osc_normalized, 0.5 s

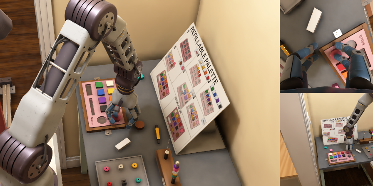R 625 290 41, -6 -11 -99, -86 50 0, 44, tips 19 -30 147, 18 30 146, -18 29 145, -18 -30 147. Base. Camera 373 -773 1401, 19 65 -74, 98 -21 6

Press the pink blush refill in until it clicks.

[0.005, 0.001, -0.041, 0.000, 0.000, 0.000, 0.30, 0.000, 0.000, 0.000, 0.000, 0.000, 0.000, 0.000, 0.009, 0.009, 0.000, 0.000, 0.000, 0.000, 0.000, 0.000]
